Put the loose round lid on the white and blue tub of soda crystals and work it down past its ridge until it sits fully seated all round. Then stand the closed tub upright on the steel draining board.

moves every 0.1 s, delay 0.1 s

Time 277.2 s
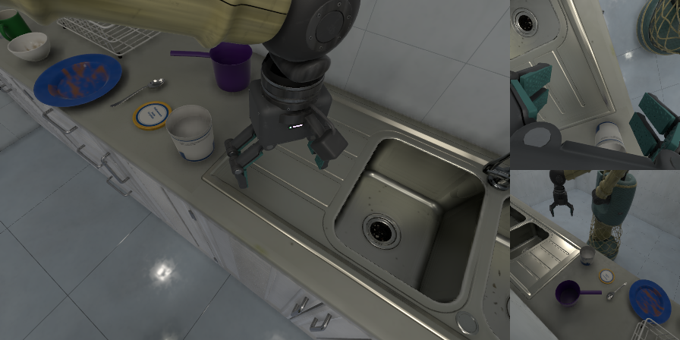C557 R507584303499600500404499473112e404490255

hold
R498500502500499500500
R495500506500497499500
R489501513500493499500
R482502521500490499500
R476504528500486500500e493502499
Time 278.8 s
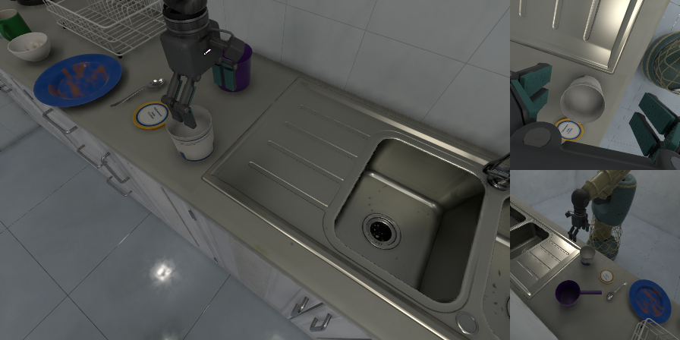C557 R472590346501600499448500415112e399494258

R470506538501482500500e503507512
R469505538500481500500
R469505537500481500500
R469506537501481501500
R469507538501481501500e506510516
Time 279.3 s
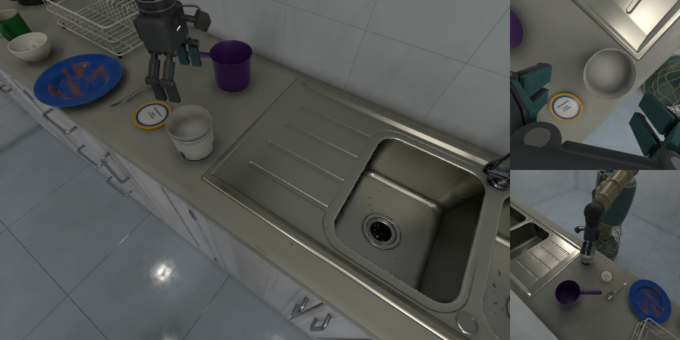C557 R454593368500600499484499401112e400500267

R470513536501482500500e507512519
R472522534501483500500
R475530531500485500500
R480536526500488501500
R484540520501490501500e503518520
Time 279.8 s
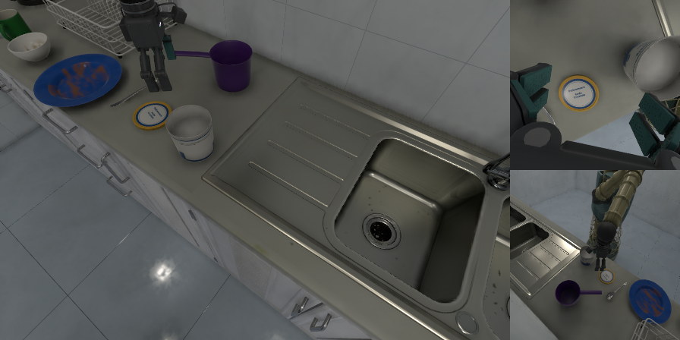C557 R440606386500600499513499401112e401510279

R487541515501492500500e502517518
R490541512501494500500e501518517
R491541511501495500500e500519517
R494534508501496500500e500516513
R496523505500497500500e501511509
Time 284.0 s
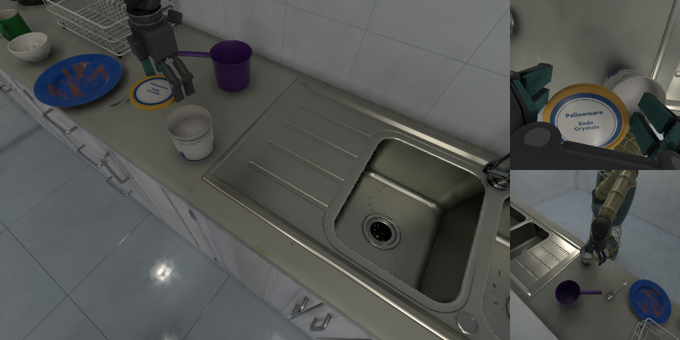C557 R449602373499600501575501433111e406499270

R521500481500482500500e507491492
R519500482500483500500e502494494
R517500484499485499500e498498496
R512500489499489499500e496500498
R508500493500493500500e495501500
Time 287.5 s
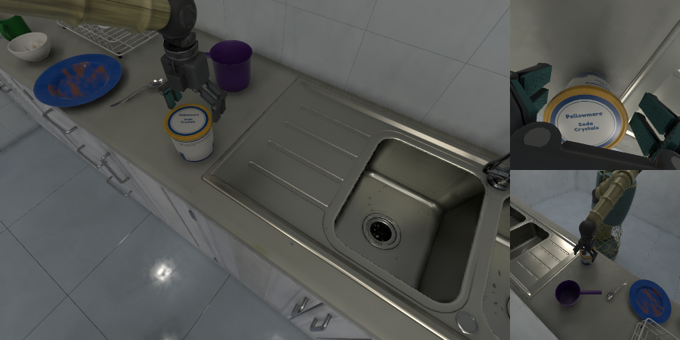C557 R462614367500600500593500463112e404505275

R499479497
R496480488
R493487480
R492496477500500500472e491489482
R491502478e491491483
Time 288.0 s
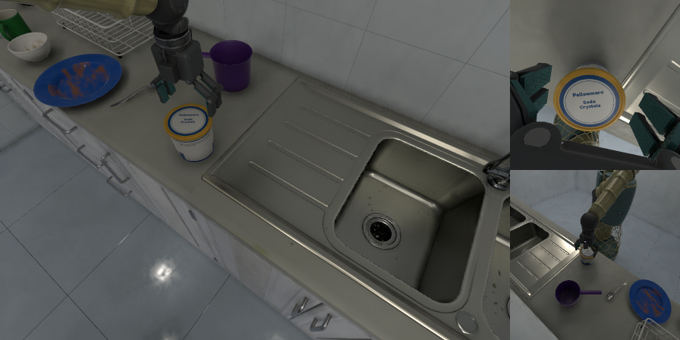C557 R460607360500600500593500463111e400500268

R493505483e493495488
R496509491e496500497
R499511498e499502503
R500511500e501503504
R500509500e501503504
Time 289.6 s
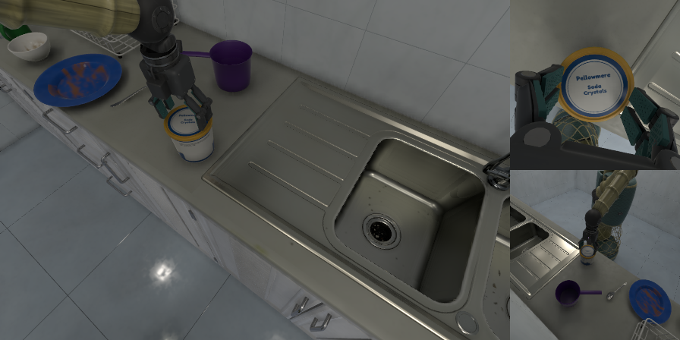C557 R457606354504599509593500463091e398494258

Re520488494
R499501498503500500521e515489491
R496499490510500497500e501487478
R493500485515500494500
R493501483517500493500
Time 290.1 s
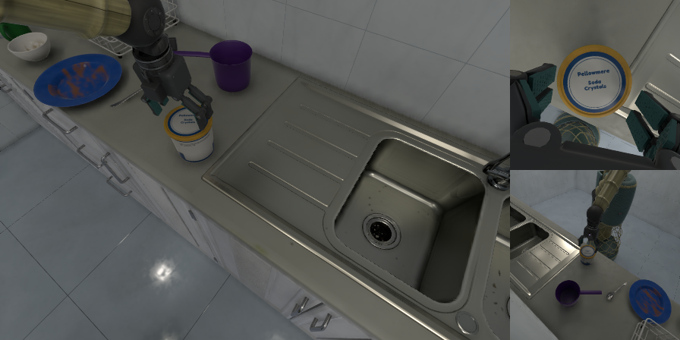C557 R457606353506598516593500463111e403489252

R493502484517499493500
R494502483517500494500
R494501483517500494500
R494502485517500493500
R496505487517500493500
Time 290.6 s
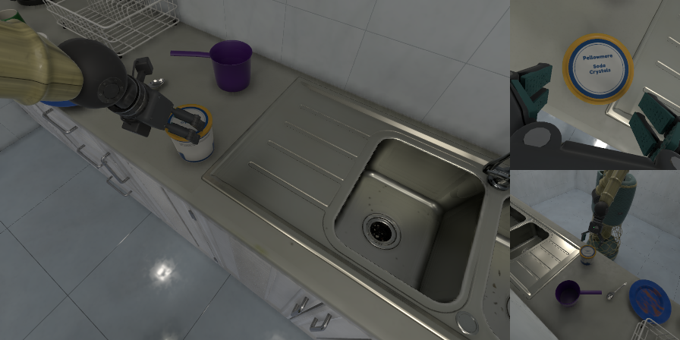C557 R453607343519585549593500464112e404479231

R497509490517500493500
R498512493517500493500
R499515497516500494500e572496520
R499517500517500494500e563504532
R500517501518500493500e543513541
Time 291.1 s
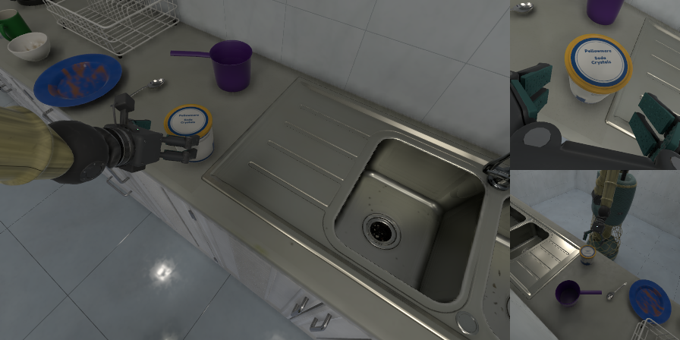C557 R451612339528566570593499463112e430474232

R500517501518500493500e523519547
R499517501518500493500
R500518501517499493500
R500517501516499494500e481532552
R499515500515500495500e470531546
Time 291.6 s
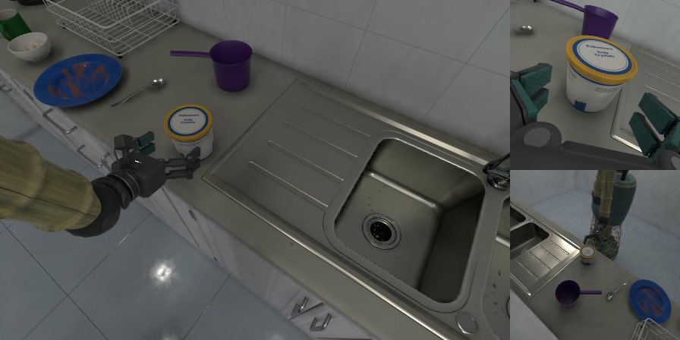C557 R452621339534538586593500463112e440484256

R499510500511500496500e473525533
R499506500506500497500e484516520
Re493507510
hold
hold
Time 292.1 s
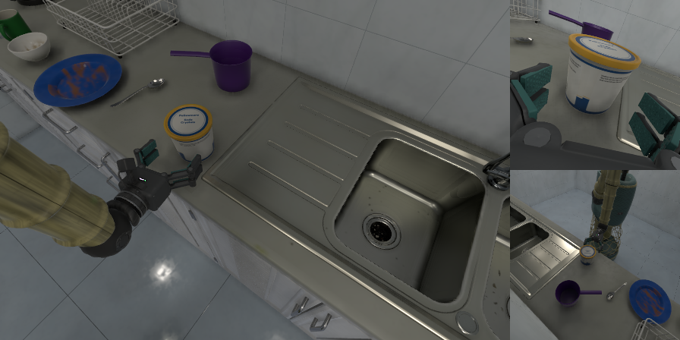C557 R451626339536521591593500463112e431494271

R500500500
R501501502
R503503506
R506506512
R508508518
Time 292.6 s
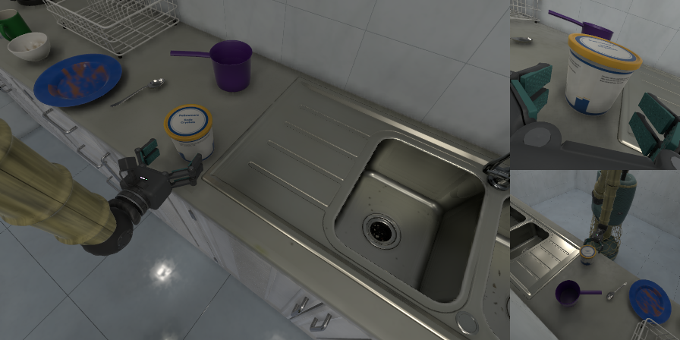C557 R452626341536521591593500463112e431495272

R509508521
R508504520
R507501518
R506500517
R506500516
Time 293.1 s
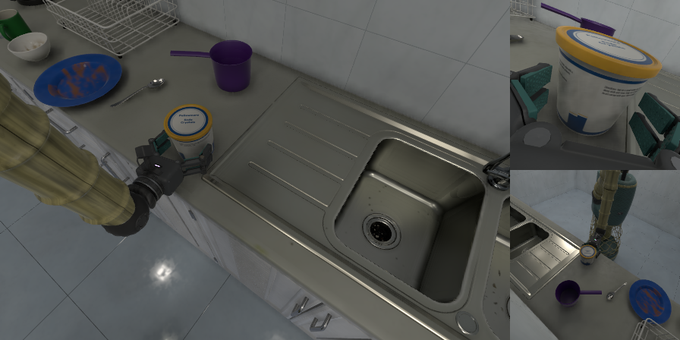C557 R456629352536521591593500463112e435499277

R506499514
R504499509
R501499504
hold
hold
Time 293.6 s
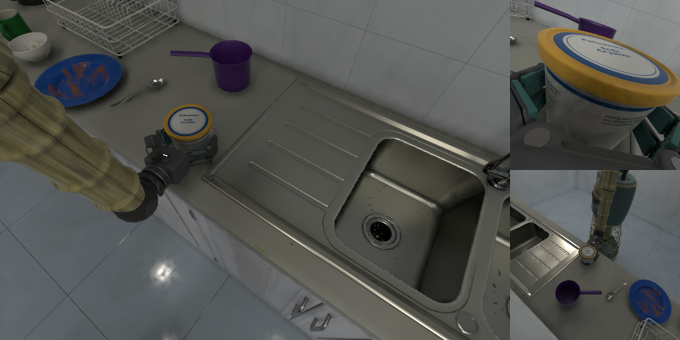C557 R459629357536521591593500463112e436500278

R500500500501500500486
R500500500
hold
hold
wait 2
R502494500499500500490
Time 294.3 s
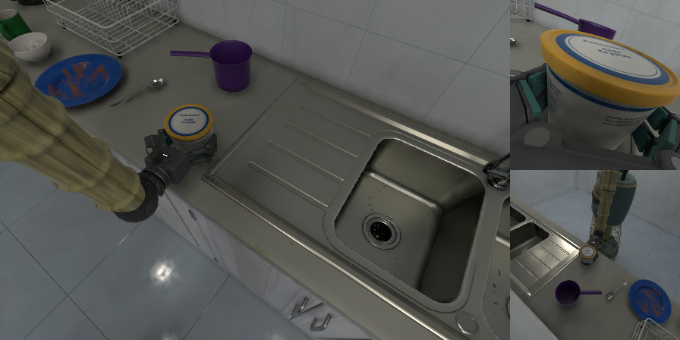C557 R459629357536520591593500463105e436500278

R505487500499501500500
R514477500501503499500
R525471499501505500500e512484478
R539479501501508500500e518489485
R549491501500511500500e518498497
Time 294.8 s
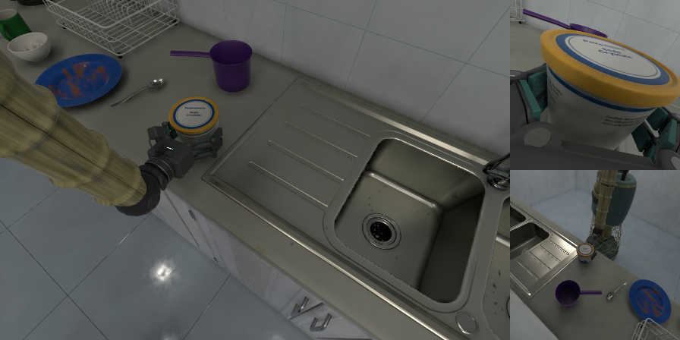C557 R465622357540521589591500460104e438495272

R553499502500512500500e517504505
R554499501500512500500e517505506
R554498500501512499500e516506506
R555498500500513499500e516507507
R554499501500512500500e516507506
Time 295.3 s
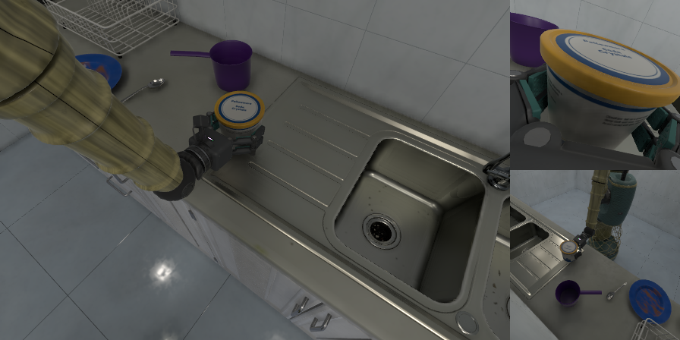C557 R496620359559521578580500440104e450496273

R553498501501512500500e516507507
R553498500500512500500e515509507
R554498501500512499500e515510509
R550500501500511499500e514511510
R544502501501510500500
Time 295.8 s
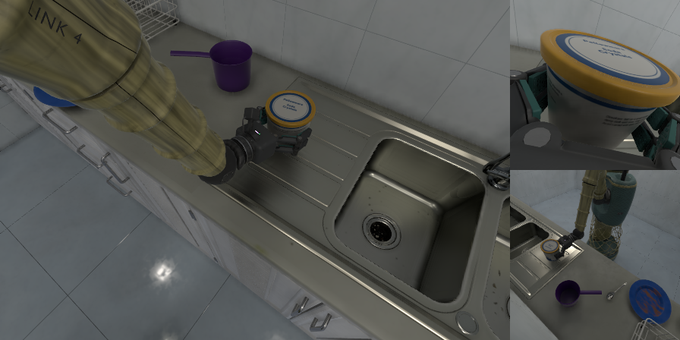C557 R525621360574521563565500424104e459501278

R528511500501507500500
R512519499
R502519499500501499500
R500513500
R499507499
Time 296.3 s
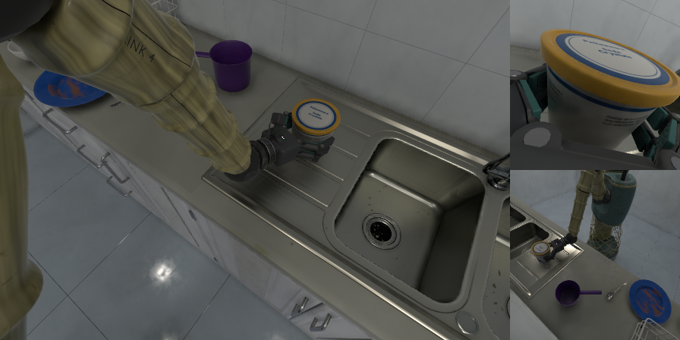C557 R536629360579521557558500419104e463508284

R498505498
R498502499
hold
hold
R499501500499500500510
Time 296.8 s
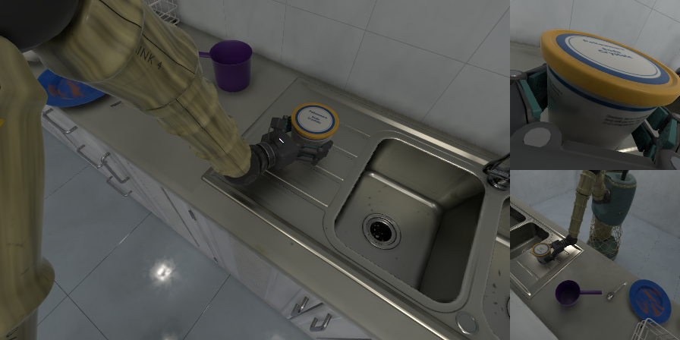C557 R536631360580520557558501419104e463510286

R499500500
R499499499
R498498498
R494498495e500497497
R488498492
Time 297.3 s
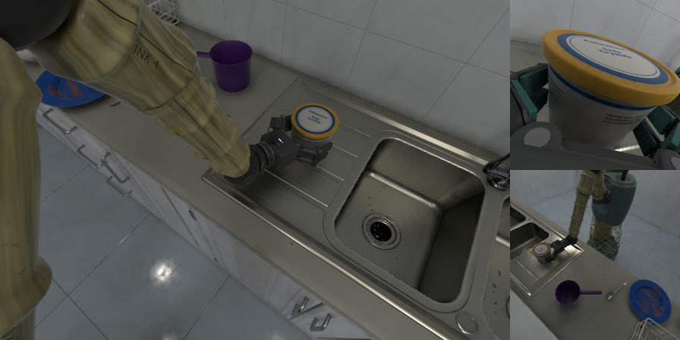C557 R535631359580521557558500419112e463509285

R480497486
R473495481
R470489478e483485487
R470483478
R472476480
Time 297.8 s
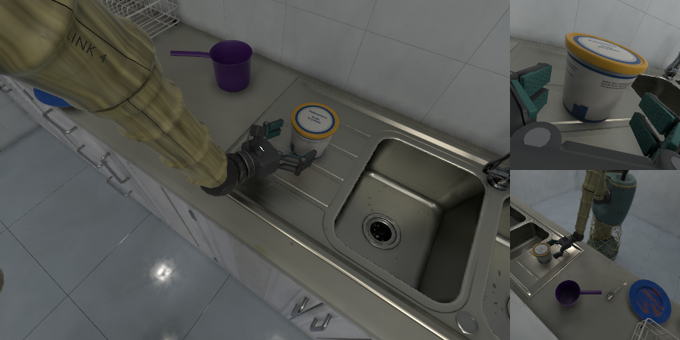C557 R521627349579521557558500419112e454502280

R474473482
R481478486
R488486491
R495494497
hold
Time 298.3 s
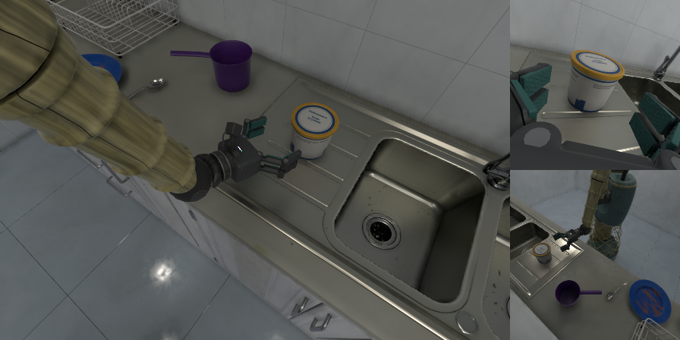C557 R512617343579521557558500419112e446494270

hold
hold
hold
hold
hold
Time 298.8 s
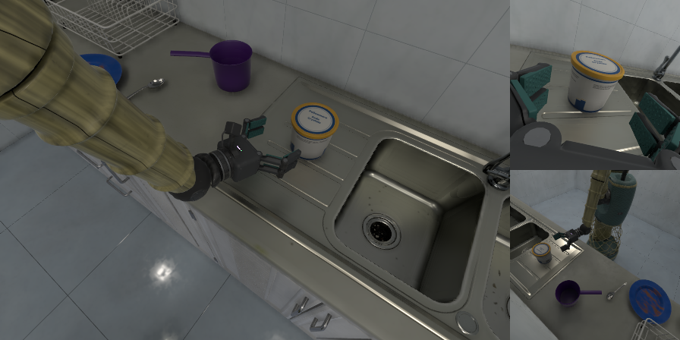C557 R512617343580521557558500419112e446494270

hold
hold
hold
hold
hold
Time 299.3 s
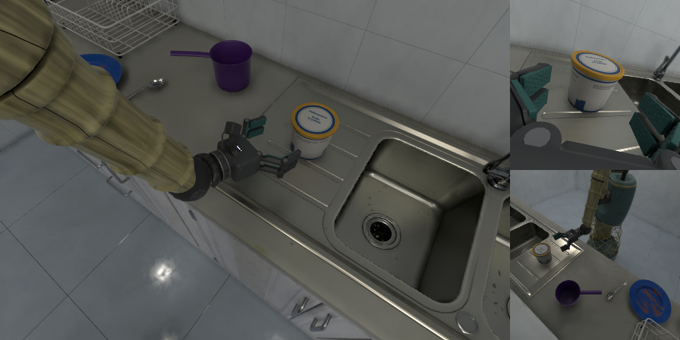C557 R512617343580521557558500419112e446494270

done
